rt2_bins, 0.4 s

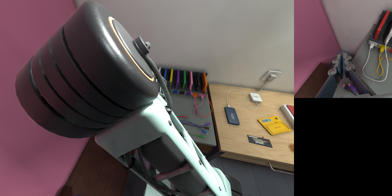R 463 325 186, 52 52 -68, 72 -69 1, 2. Base. Camera -5 154 696, 63 16 -76, 24 -97 0

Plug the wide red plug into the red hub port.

0 125 61 120 113 132 82 255 128 128 128
